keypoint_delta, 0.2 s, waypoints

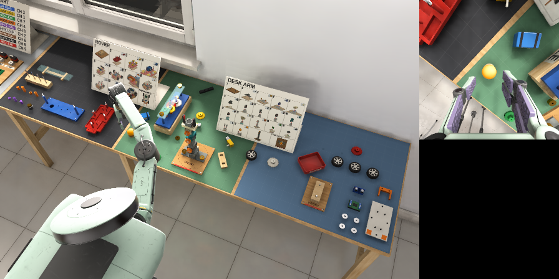R -470 1573 1211, 0 100 -1, 94 0 35, 54. Base. Camera 1669, -3 82 57, 100 3 0

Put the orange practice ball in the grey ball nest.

R502516500499500501499500501 B500500500
